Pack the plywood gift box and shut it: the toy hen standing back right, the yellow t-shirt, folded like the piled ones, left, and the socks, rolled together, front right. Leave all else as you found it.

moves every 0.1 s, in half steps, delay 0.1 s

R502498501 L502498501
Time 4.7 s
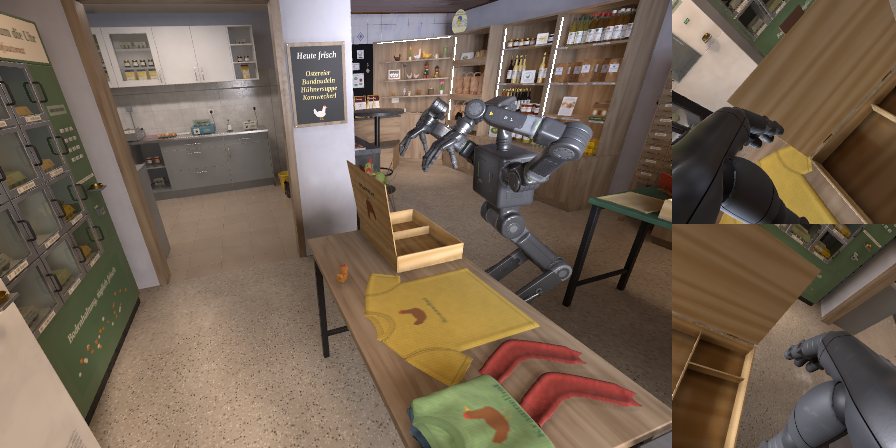C525 R588590626500600500400500497096t515488623i521606624m504606625r487607622l472604602e621566702 L595586546500600500600500503096t515512623i521394624m504394625r487393622l472396602e683560506

B500502501
B499507502
R502498501 L502498501 B498513504
B497520506
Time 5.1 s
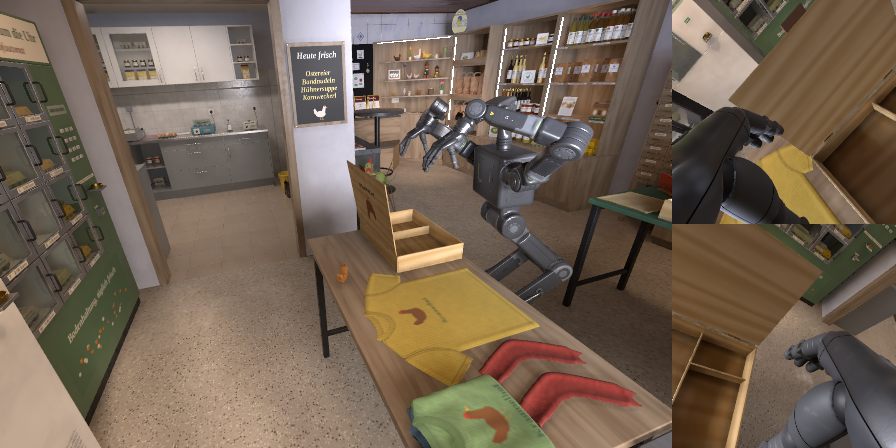C525 R589590624500600500400500496096t515488623i521606624m504606625r487607622l472604602e621566699 L596586544500600500600500504096t515512623i521394624m504394625r487393622l472396602e684560503

B496527508
B495534509
B494539511
B494545513
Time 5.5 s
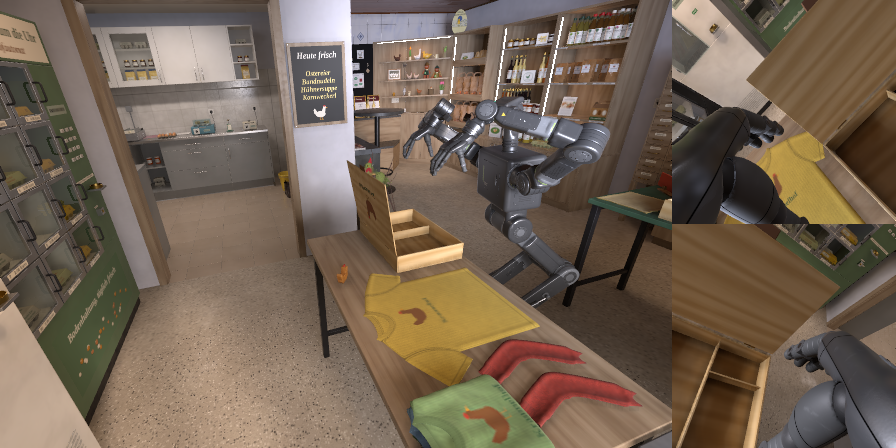C525 R591590607500600500400500494096t515488623i521606624m504606625r487607622l472604602e622566684 L600586528500600500600500507096t515512623i521394624m504394625r487393622l472396602e690560490

B493549515
B492554516
B491557517
B491561517
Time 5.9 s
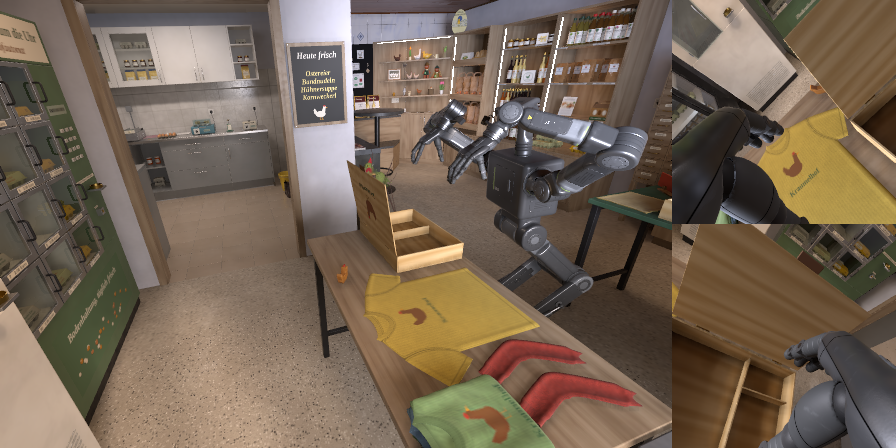C525 R596590580500600500401500489096t515488623i521606624m504606625r487607622l472604602e623566658 L609586501500600500599500511096t515512623i521394624m504394625r487393622l472396602e700560467

B491562518
B491564519
B490566520
B490566519
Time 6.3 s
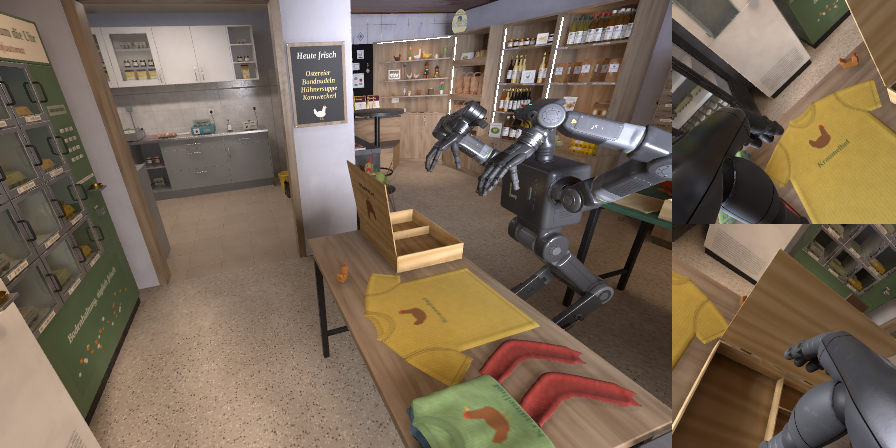C525 R604590548500600500401500484096t515488623i521606624m504606625r487607622l472604602e627566627 L621586469500600500599500517096t515512623i521394624m504394625r487393622l472396602e714560441

R503498503 B490565519
B490564519
B490562518
B491559517
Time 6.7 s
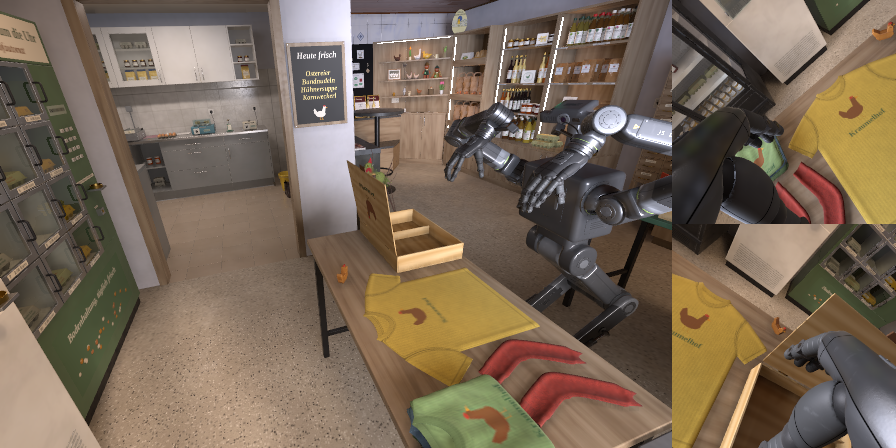C525 R614590516500600500402500478096t515488623i521606624m504606625r487607622l472604602e632566597 L636586438500600500598500522096t515512623i521394624m504394625r487393622l472396602e730560415

B492555516
B493551515
B493547514
B494542512
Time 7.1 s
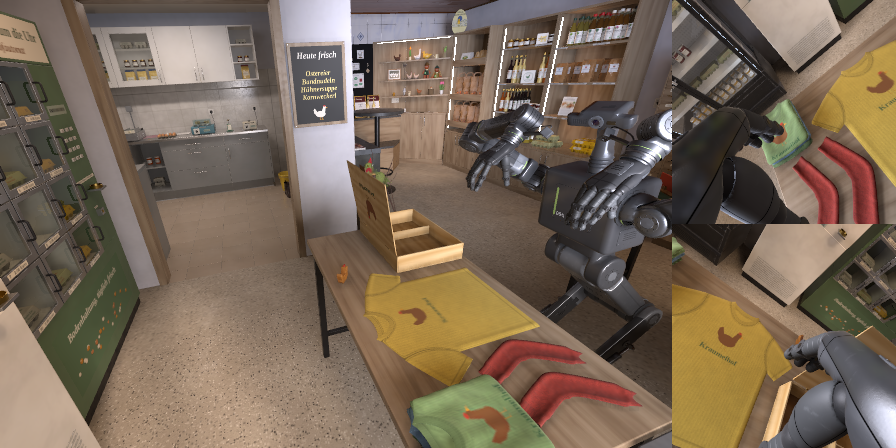C525 R623590490500600500403500474096t515488623i521606624m504606625r487607622l472604602e638566572 L648586414500600500596500526096t515512623i521394624m504394625r487393622l472396602e743560395

B495536510
B496529509
B496523507
B497517505
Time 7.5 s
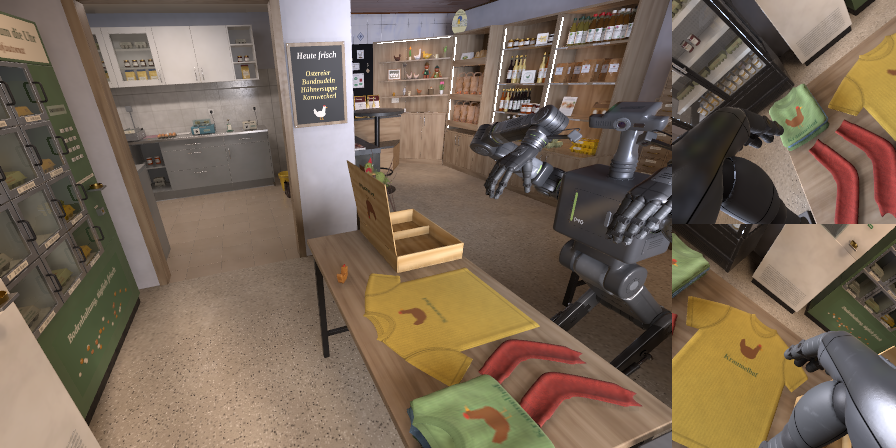C525 R630590475500600500404500471096t515488623i521606624m504606625r487607622l472604602e642566558 L656586399500600501596500529096t515512623i521394624m504394625r487393622l472396602e751560384

B499510503
hold
hold
hold
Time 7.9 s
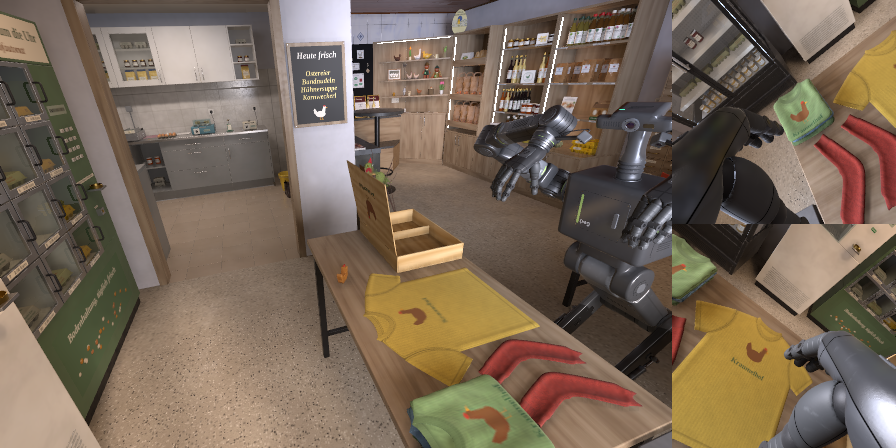C525 R631590473500600500404500471096t515488623i521606624m504606625r487607622l472604602e642567555 L658586397500600500596500529096t515512623i521394624m504394625r487393622l472396602e753560381

hold
hold
R503498500
R500502503 L500502503
